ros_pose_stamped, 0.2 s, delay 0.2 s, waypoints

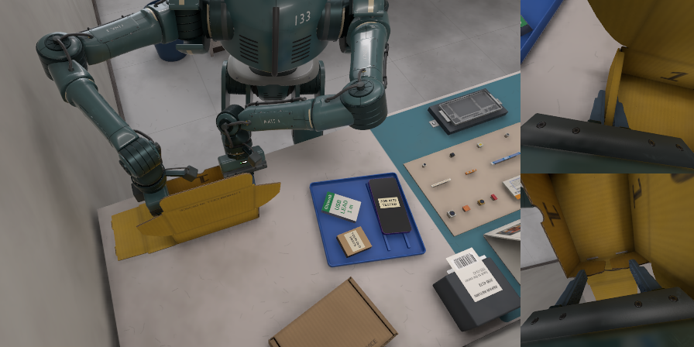R 483 -261 80, 0 0 -100, 93 36 0, 76. L 420 -61 22, 51 19 -84, 34 -94 0, 9. Base. Camera 864 -17 865, -52 -2 -86, -2 100 -1
right_pose: {position: {x: 0.4826, y: -0.2609, z: 0.0802}, orientation: {x: 0.565, y: 0.825, z: -0.001, w: 0.003}}
right_gripper: {position: 0.0757}
left_pose: {position: {x: 0.4197, y: -0.0613, z: 0.0220}, orientation: {x: -0.944, y: -0.167, z: -0.279, w: 0.050}}
left_gripper: {position: 0.0093}
base: {forward: 0.0000, left: 0.0000, turn_left: 0.000}

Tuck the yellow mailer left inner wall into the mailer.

right_pose: {position: {x: 0.4617, y: -0.2113, z: 0.0802}, orientation: {x: 0.567, y: 0.824, z: -0.004, w: -0.002}}
right_gripper: {position: 0.0762}
left_pose: {position: {x: 0.3988, y: -0.0116, z: 0.0220}, orientation: {x: -0.941, y: -0.169, z: -0.291, w: 0.047}}
left_gripper: {position: 0.0078}
base: {forward: 0.0003, left: 0.0007, turn_left: 0.001}
